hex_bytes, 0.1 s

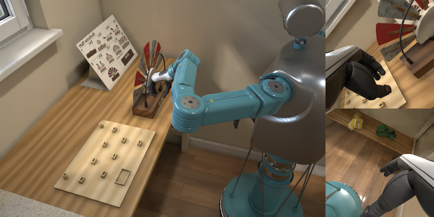R 434 1044 1061, 15 91 -37, -87 30 38, 96, tips 15 -12 123, 21 106 124, 4 106 125. L -26 714 933, -8 100 0, 95 8 -30, 24, tips 15 -27 125, 21 -67 126, 4 -66 125. Base. Camera 1736, -1 65 76, 100 2 0

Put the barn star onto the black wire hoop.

done
